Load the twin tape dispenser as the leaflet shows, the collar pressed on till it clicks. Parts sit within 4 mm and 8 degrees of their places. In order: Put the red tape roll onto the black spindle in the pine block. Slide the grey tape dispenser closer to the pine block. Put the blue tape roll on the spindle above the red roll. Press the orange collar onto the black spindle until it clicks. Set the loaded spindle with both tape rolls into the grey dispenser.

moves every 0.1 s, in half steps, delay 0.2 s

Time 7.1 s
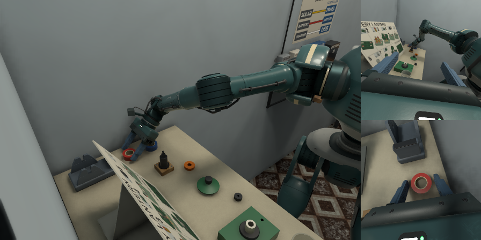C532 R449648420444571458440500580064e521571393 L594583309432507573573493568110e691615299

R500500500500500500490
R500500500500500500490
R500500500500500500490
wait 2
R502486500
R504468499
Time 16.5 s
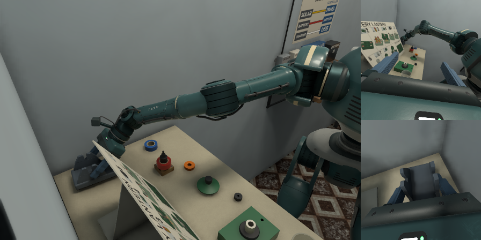C532 R425639393433565464452499588073e524572386 L594583309432507573573493568110e691615299

R518502491500524500500
R518504491500518500500
R513508496500510500500
R506510499
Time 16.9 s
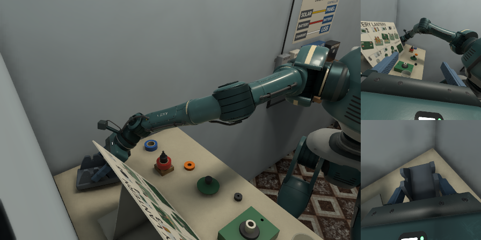C532 R429640391427566480473500596073e531570377 L594583309432507573573493568110e691615299

hold
R500498498
hold
hold
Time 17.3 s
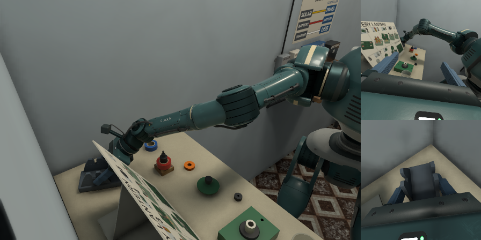C532 R430642390427566483477500597073e533571375 L594583309432507573573493568110e691615299

hold
R500500500500500500514
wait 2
R502504500
R504496501e498490502
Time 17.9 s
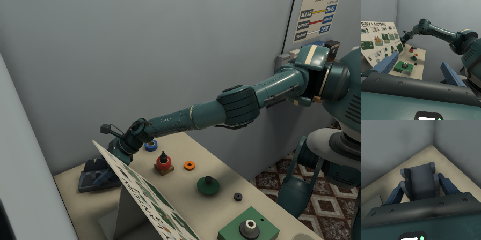C532 R430642390426565483477500597083e532571375 L594583309432507573573493568110e691615299

R508482501
R518460503500500500485
R531436506
R543420510e535432478
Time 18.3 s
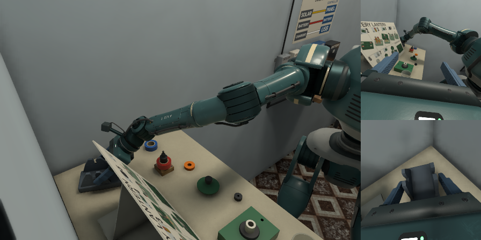C532 R431639390426566483478500597087e533569375 L594583309432507573573493568110e691614299

R554420514e540426481
R565430524e542434483
R572448538500498498500e539444487
R574474552499496496500
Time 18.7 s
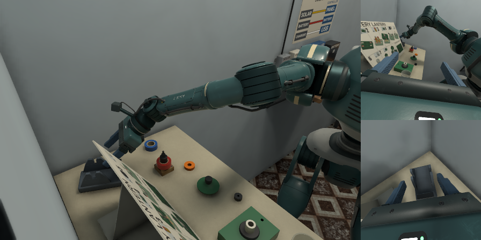C532 R442622393426565483477500597076e540555370 L594583309432507573573493568110e691615299

R569506566499496496500
R557534574499496496500e477510514
R544552578501498496500e458524527
R534560578501498496500
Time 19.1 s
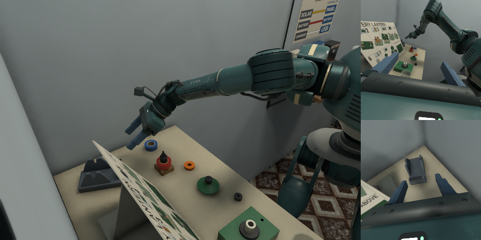C532 R458619406428567481475501597072e545548368 L594583309432507573573493568110e691615299

R528564577503496496500
R527558574503496494500e450546541
R533546575503496494500e455536543
R533528563503496496500e467528535
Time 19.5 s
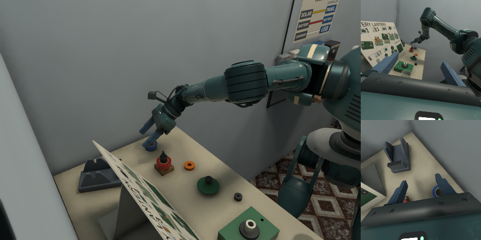C532 R465633423430569480473501596072e535556375 L594583309432507573573493568110e691615299

R527510542e482514521
R518502522e492502511
R509500508
hold
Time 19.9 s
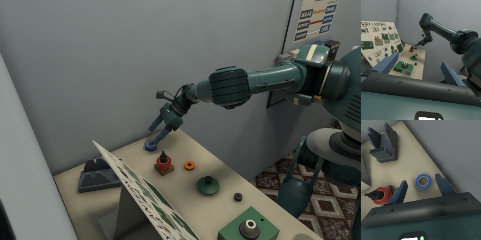C532 R471638434432571479471500596072e527562382 L594583309432507573573493568110e691615299

hold
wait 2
R494508499502500500500
R488520498
R484536497
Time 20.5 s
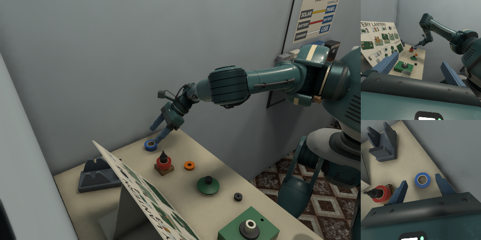C532 R472638435432571479471500596072e527562383 L594583309432507573573493568110e691615299

R480546496
R484540497
R492526499500500500460
R496514499500500500460
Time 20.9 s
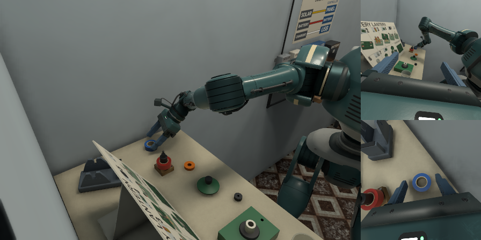C532 R468646434432571480471499596072e526568384 L594583309432507573573493568110e691615299

R498506500500500500460e497496504
R500502500500500500460
R500500500500500500460
R500500500500500500490
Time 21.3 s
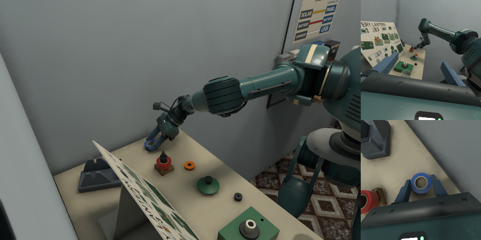C532 R467649434432571480471499596050e525570385 L594583309432507573573493568110e691615299

R500500500500500500490
R500500500500500500490
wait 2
R500488500
R500470498
R503446496
